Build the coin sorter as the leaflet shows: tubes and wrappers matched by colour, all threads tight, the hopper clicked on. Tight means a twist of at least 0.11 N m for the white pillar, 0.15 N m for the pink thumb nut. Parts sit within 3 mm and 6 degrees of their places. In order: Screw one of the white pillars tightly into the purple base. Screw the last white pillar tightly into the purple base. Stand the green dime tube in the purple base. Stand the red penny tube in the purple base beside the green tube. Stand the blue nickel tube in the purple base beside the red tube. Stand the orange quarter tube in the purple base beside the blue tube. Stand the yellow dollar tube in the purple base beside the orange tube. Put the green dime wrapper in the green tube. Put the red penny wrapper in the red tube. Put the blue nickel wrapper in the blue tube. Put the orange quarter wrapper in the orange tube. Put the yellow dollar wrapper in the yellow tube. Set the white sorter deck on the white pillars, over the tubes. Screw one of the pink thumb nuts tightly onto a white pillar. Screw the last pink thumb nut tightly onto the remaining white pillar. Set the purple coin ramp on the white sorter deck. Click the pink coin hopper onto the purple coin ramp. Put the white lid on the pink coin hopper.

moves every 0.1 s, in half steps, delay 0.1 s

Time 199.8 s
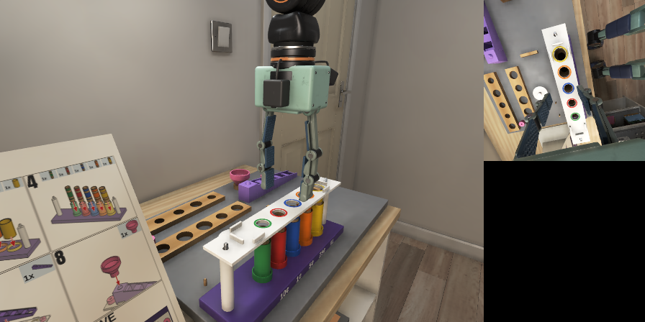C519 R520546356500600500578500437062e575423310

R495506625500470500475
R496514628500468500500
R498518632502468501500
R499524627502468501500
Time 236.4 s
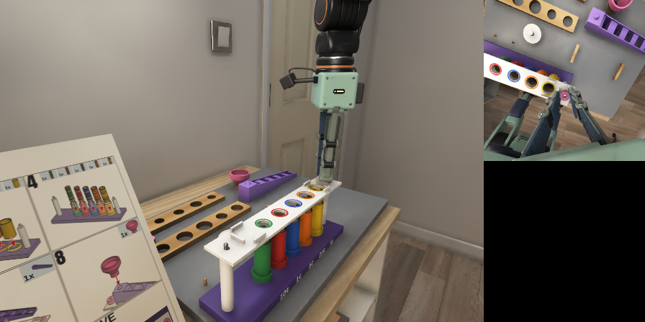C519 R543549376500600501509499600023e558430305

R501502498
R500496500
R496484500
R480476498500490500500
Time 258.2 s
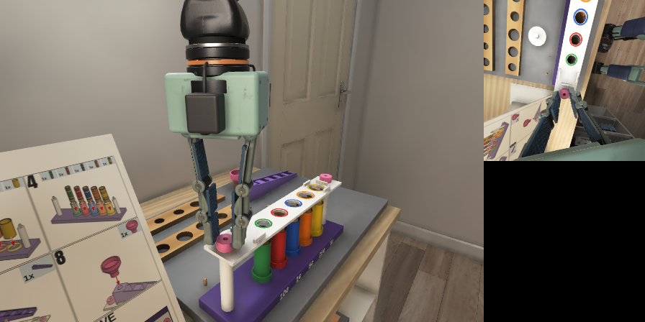C519 R496549322501600499597499474022e566427309

R498500499500584500500
R498502499500602500500
R498502499500610500500
R498502499500610500500
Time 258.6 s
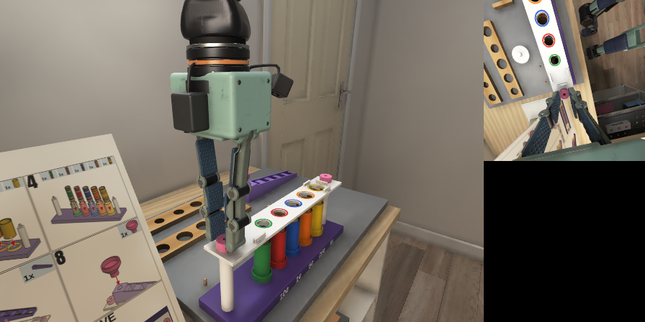C519 R496549322501600499567499425022e565427306

R498502499500608500500
R498502499498610499500
R498502499498610499500
R498502499500610500500e494502478
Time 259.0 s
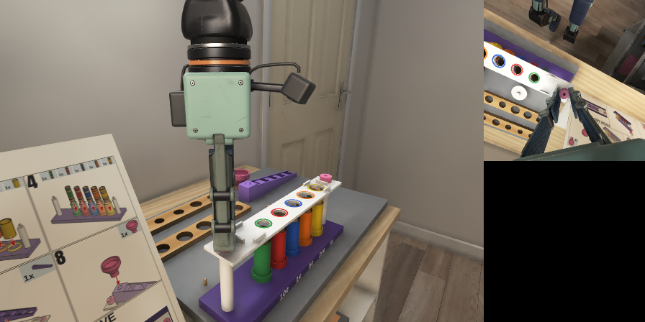C519 R496549322500600499490499400022e564427303

R498502499500610500500
R498502499500610500500
R498502499500610500500
R498502499500608500500
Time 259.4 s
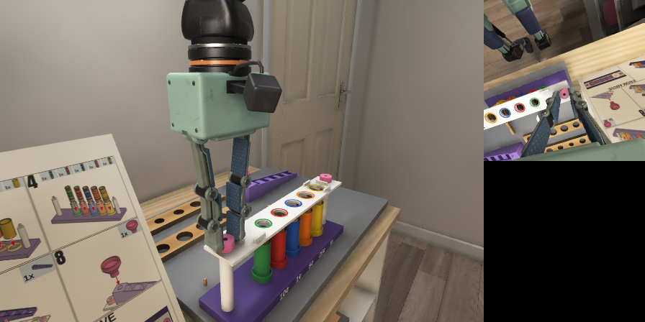C519 R496549322500600499420499439022e563427298

R498502499500608500500
R498504499500610500500
R498504499498610499500e490506473
R498504499498610499500
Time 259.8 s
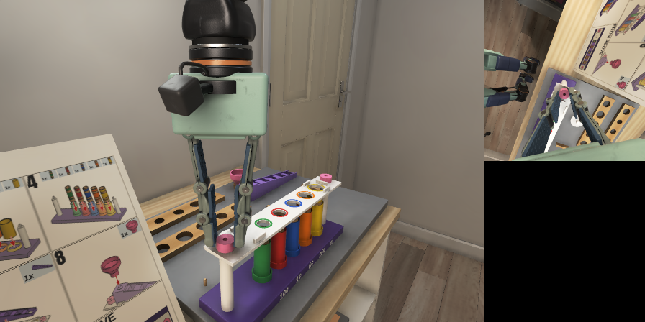C519 R496549322499600500401499517022e563427295

R498504499500610500500
R498504499500612500500
R498504499500612500500
R498504499501612498500
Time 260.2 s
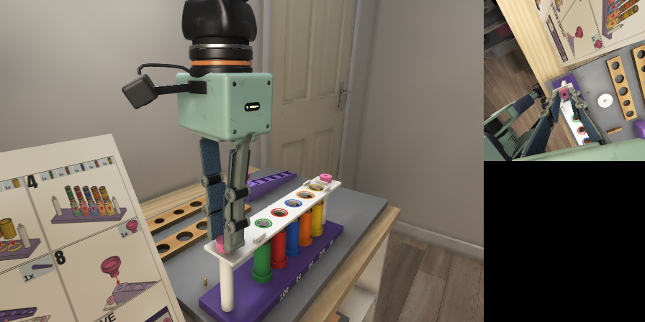C519 R496549322499600500445499583022e561429289

R498504499499610497500
R498504499498608499500e483516462
R498506499500590500500e483520455
R498506499501566498510e480524448
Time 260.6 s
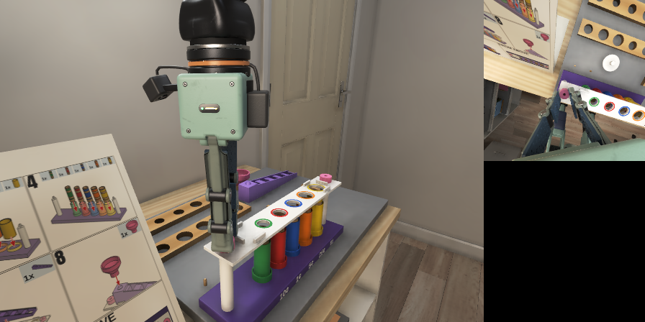C519 R496549322500600500524500597022e558431282

R498504499500536500508
R498504499500512500500e493508484
hold
R502502501500494500500
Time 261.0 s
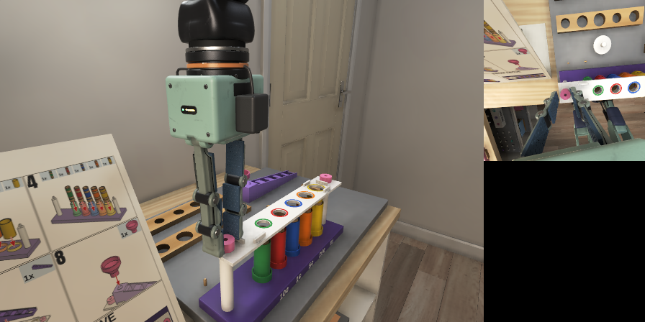C519 R496549322500600500553500585030e556434275

R501502498500472500500e498504492
R500500500500444500500
R500500500500418500500
R501500503499400502500
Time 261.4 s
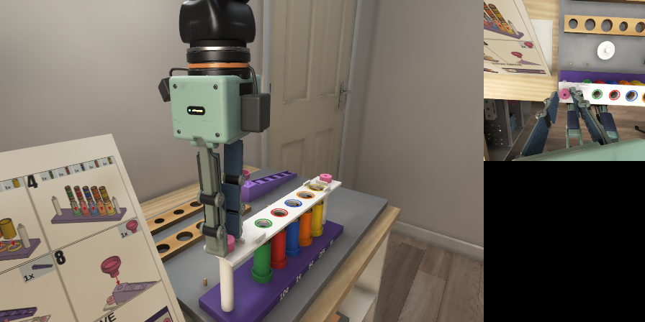C519 R496549322500600501534499594030e556435275

R500500500499392502500
R498500499500390500500
R500500500500390500500
R500498500499390502500
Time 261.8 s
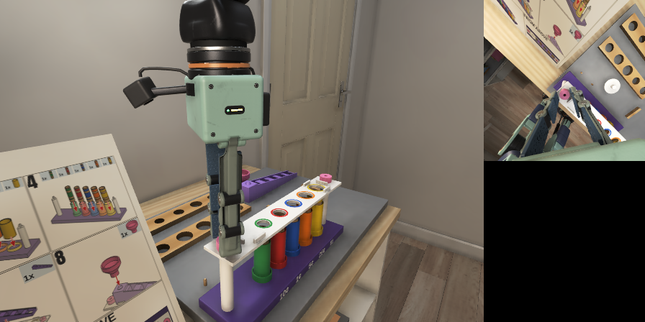C519 R496549322500600500457500590030e559431283

R500498500499390502500
R500500500500388500500
R500500500500388500500
R500500500499390502500
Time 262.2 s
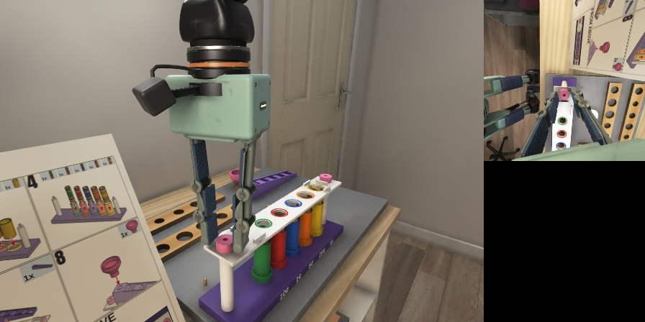C519 R496549322500600500404500530030e561429290

R502498501499390502500
R502498501502390501500
R500500500502390501500
R499500502500390500500
